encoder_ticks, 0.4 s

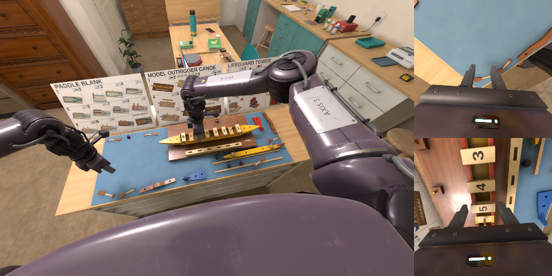R joints 92 11 -116 74 -66 9 65, 531 -51 93, 0 0 -100, -100 1 0, 68. L joints 109 69 -128 110 -69 0 -97, 415 349 127, 0 0 -100, -72 -70 0, 33. Torso joints 785. Base. Camera 125 -12 682, 53 -11 -84, -20 -98 0
3098,2175,732,2889,1295,2148,2785,68,3292,2835,594,3300,1265,2044,944,33,785,0,0,2048

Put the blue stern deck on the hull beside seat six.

3108,2190,740,2908,1288,2148,2790,68,3292,2828,598,3312,1261,2041,956,26,785,0,0,2048
